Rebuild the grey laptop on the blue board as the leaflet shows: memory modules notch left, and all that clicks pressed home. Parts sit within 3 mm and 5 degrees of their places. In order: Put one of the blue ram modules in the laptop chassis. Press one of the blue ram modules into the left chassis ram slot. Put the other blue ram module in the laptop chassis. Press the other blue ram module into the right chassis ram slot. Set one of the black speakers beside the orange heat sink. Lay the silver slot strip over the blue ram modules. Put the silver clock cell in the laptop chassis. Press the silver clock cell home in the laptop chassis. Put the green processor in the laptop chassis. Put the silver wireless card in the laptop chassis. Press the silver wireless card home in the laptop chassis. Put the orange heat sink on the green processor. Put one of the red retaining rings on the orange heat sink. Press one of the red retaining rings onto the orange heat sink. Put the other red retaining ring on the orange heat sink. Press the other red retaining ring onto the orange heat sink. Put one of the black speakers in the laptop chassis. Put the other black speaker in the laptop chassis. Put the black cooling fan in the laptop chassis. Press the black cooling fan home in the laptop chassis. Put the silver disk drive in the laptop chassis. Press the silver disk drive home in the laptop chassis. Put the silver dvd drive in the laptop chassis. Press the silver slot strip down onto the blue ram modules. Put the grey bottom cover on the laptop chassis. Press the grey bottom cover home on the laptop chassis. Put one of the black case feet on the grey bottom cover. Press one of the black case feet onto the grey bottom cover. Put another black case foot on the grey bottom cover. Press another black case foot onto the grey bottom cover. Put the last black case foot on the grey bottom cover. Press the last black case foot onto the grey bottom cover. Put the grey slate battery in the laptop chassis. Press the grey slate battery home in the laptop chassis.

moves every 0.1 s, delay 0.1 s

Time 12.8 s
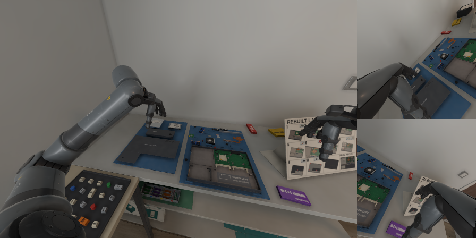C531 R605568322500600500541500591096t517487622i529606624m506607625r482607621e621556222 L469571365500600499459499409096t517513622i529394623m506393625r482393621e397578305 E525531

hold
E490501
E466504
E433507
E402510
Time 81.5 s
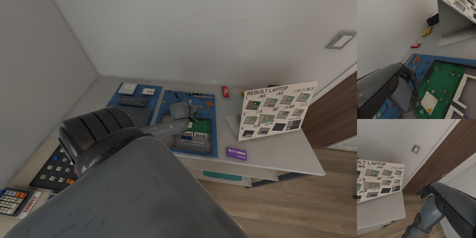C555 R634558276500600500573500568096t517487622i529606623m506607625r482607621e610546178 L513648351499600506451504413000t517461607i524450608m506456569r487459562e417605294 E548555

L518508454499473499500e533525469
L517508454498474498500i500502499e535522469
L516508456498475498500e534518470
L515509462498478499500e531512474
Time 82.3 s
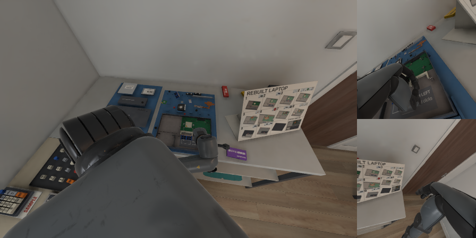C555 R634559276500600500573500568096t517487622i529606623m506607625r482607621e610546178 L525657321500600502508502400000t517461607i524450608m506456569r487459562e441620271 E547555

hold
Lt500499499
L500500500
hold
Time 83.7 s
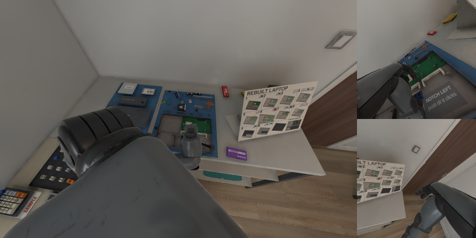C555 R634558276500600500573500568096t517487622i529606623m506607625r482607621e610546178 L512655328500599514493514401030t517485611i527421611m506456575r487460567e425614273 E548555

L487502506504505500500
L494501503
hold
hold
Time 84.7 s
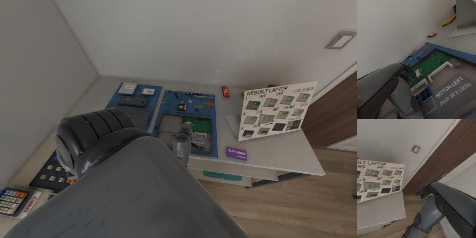C555 R634558276500600500573500568096t517487622i529606623m506607625r482607621e610546178 L507658330501598519486519403032t518486610i527421611m506456575r487460567e416608275 E548555

L501505500
hold
Lt500501500
hold
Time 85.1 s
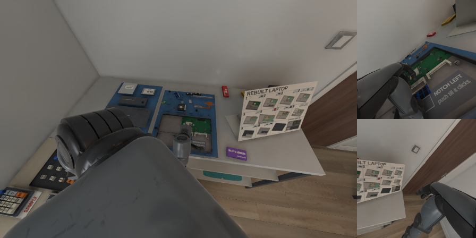C555 R634558276500600500573500568096t517487622i529606623m506607625r482607621e610546178 L507660331501598518486518403031t517486609i527421611m506456575r487460567e416608275 E548555

L499502500
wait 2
L500501502501500501500t500502501
L500500505502500501500
L500500507502500500500
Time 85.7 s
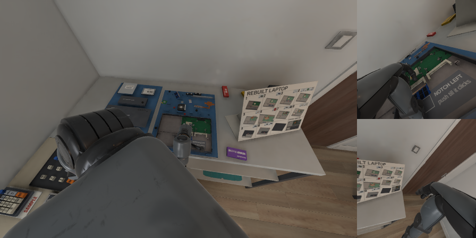C555 R634558276500600500573500568096t517487622i529606623m506607625r482607621e610546178 L507659331501598519486519403032t517487609i527421611m506456575r487460567e416608276 E548555

L501501507500500500500
L501503505496500500500
L500503503492500501500
L500504502491499502500
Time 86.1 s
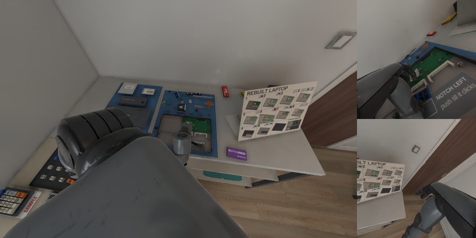C555 R634558276500600500573500568096t517487622i529606623m506607625r482607621e610546178 L507660333501599515486515402033t517488609i527421611m506456575r487460567e417608277 E548555

L500504501491499502500t500499500
L500504500t501495499i500504499m500500499r500500499
L500504500m500500498r500500498
L500503500499500500500t501495500i500504499m500500497
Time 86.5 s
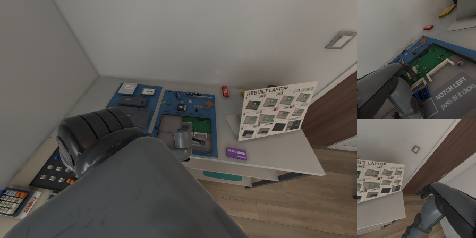C555 R634558276500600500573500568096t517487622i529606623m506607625r482607621e610546178 L507661333499600505487505401030t517486609i527423610m506456575r487460566e419610278 E548555

L500502502498500500500t501496500i500502499r500499498
L501501503497500500500t500496499i500502498
L501501504498500501500t501494499i500504498
hold
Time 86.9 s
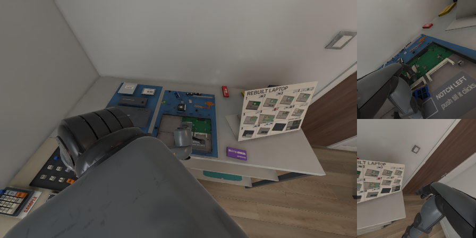C555 R634558276500600500573500568096t517487622i529606623m506607625r482607621e610546178 L507661333499600501487501401027t516484608i527425609m506456572r487459564e419610278 E548555

L501500504500500500500t502495499i500502500
hold
L501500505
hold
hold
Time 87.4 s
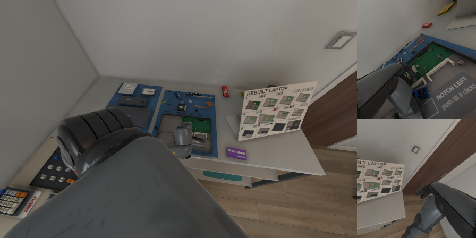C555 R634558276500600500573500568096t517487622i529606623m506607625r482607621e610546178 L507661334498600501486500401027t516484608i526427609m506456572r487459564e419610279 E548555

hold
hold
L501501505
hold
hold
hold
hold
hold
Lt503494498
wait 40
L502500505500499500500
hold
hold
Lt503493498
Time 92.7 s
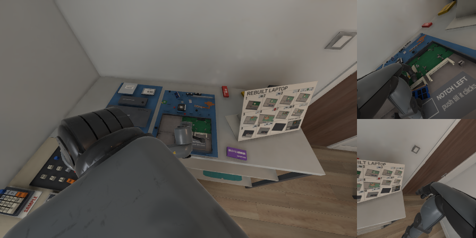C555 R634558276500600500573500568096t517487622i529606623m506607625r482607621e610546178 L507661334498600500486500401027t516484608i526427609m506456572r487459564e420610279 E548555

Lt503492498i500502500m500500499r500500499
L501500505500500500500
Lt503491498i500503500m500500499e500500506
Lt503491497m500500499
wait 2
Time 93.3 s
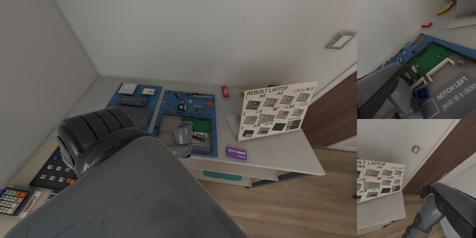C555 R634558276500600500573500568096t517487622i529606623m506607625r482607621e610546178 L507661334498600500486500401026t516484608i526427609m506456571r487459563e419610280 E548555

L502500505500499500500
L502500505499499500500
L502500505498500500500
L502499505498500500500
L502500505t503490497
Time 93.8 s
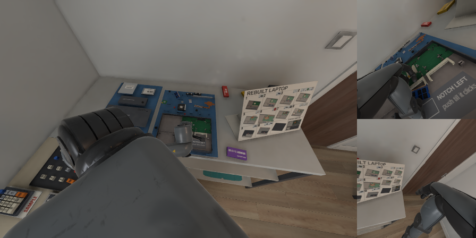C555 R634558276500600500573500568096t517487622i529606623m506607625r482607621e610546178 L507661334498600498486497401026t516484608i526427609m506456570r487459563e419610281 E548555

L502500505502499500500i500503499r500500499
L502501504504499499500t503489496i500504499
L502501504505500499500m500500499
L502501505502500500500t503489496
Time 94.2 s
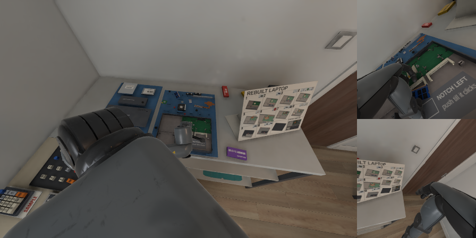C555 R634558276500600500573500568096t517487622i529606623m506607625r482607621e610546179 L507661334499600501486500401026t516484608i526428609m506456570r487459562e419610280 E548555

Lt503488496i499505499
hold
L501501506500499500500t503487496i499506498
Li499507498r500500499
Lt503486495m500500499
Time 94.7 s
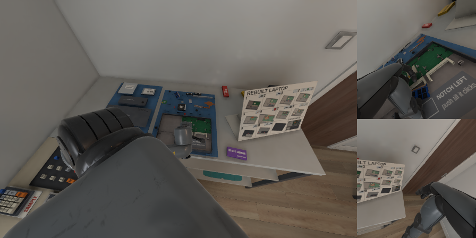C555 R634558276500600500573500568096t517487622i529606623m506607625r482607621e610546179 L507661334498600501486501401025t516483608i526427609m506456570r487459562e419610280 E548555

Lt503485495i499508498
L501500504t502492498i500504499
L501500501503499499500t500501500i500501500m500500501r500500501
L501500500i500499500m500500501
L501500500501500500500t500502500i500498500
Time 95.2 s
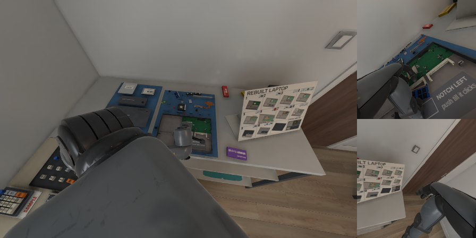C555 R634558276500600500573500568096t517487622i529606623m506607625r482607621e610546178 L507661333499600503487503401026t516484608i526427609m506456569r487459562e419610279 E548555

Lt500503501i500497500
hold
hold
L499494500t501502501
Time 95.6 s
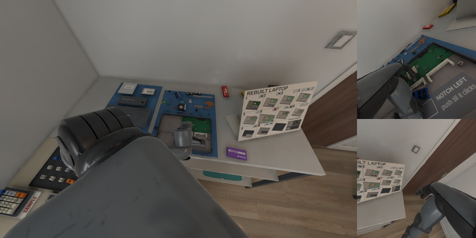C555 R634558276500600500573500568096t517487622i529606623m506607625r482607621e610546178 L507661333499600503487503401030t516486609i527424609m506456570r487459562e418610279 E548555

L499489500502500500500t502498499i500503500m500500505r500501505
L499490502509501499500t501495498i499505500
L499494503515502498500t501495498
L499500503516503497500t500496499r500500501
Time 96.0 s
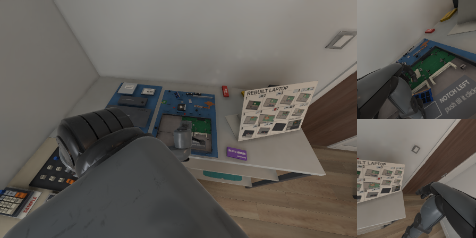C555 R634558276500600500573500568096t517487622i529606623m506607625r482607621e610546178 L507657334500599512486512402026t517484608i526428609m506456574r487460566e417609278 E548555

L499504503514503497500t500495500
L499506502508502499500
L499507500t500499500i500503499
L500505500t501494498i500509497m500500498r500500498
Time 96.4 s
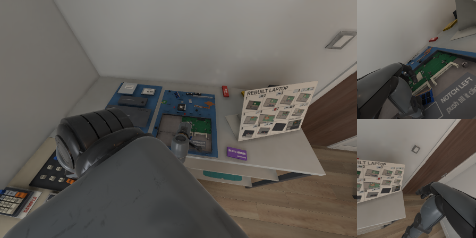C555 R634558276500600500573500568096t517487622i529606623m506607625r482607621e610546178 L506658335503596529483529406020t517479608i526429609m506456575r487460567e414607277 E548555

L500504499500499500500t500501500i500501500m500500501r500499500
L499504498500497500500t500500501i500497501m500500501r500499500e503502499
L499502497500495500500r500500501e505503497
L499502495500493500500t500503502e506505493
